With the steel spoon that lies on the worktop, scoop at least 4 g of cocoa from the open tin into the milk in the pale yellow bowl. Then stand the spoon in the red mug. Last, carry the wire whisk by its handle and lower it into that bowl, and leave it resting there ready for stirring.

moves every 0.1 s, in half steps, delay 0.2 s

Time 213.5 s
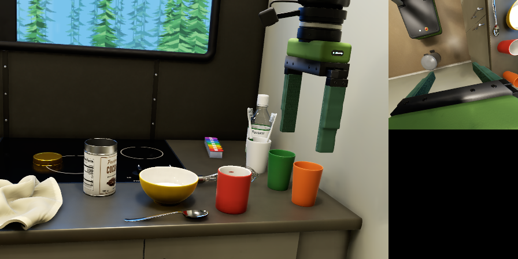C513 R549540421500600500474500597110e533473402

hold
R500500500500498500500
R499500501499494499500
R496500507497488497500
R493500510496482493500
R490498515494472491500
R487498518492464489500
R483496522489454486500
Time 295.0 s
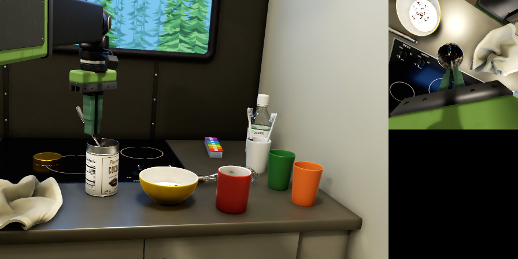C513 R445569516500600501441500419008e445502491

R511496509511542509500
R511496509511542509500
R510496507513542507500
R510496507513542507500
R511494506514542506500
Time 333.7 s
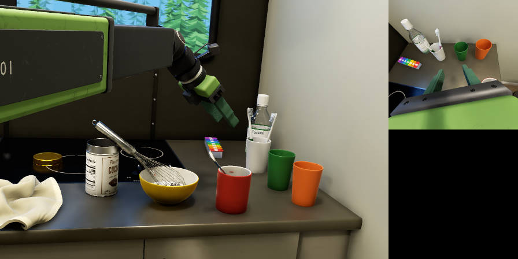C513 R528558531559570541557500418054e483511480

done
